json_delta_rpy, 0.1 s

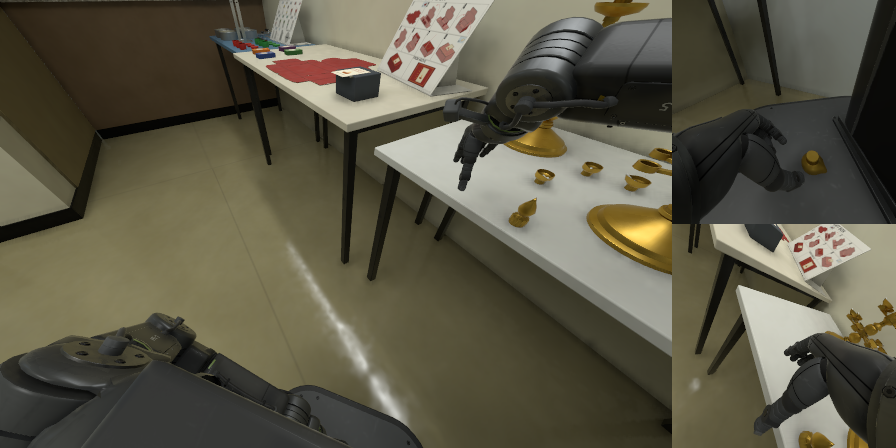R 555 -83 806, 0 0 -100, 100 0 0, 81, tips 13 -10 103, 18 89 104, 3 90 105, -11 90 102, -24 88 86. L 58 -3 307, -51 -16 -85, -31 95 0, 28, tips 13 -12 105, 13 -67 105, 5 -37 62, -8 -34 56, -18 -33 50. Base. Camera 129 26 1041, 66 22 -72, 32 -95 0

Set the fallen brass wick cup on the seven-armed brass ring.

{"left": {"position": {"x": -3.3, "y": -2.1, "z": -3.1}}}
